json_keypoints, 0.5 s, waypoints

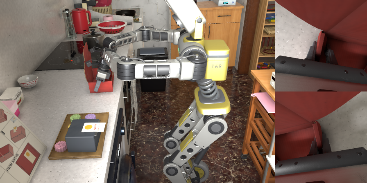R 579 -139 22, 37 5 -93, 15 -99 1, 9. L 557 42 26, 41 4 -91, 15 -99 2, 25. Base. Camera 174 1309 684, 11 -88 -47, -99 -10 -5
{"right": {"points": [534.3, -144.7, 133.2, 576.9, -124.4, 21.9, 581.2, -152.9, 22.1]}, "left": {"points": [507.8, 36.5, 134.9, 560.3, 19.5, 26.0, 553.4, 64.1, 25.1]}, "base": [0.0, 0.0, 0.000]}

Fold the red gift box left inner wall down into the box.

{"right": {"points": [534.7, -144.1, 133.9, 577.4, -127.2, 22.6, 580.6, -147.0, 22.6]}, "left": {"points": [507.7, 43.7, 140.2, 558.0, 37.7, 30.6, 553.7, 65.1, 30.6]}, "base": [-0.1, 0.0, 0.000]}
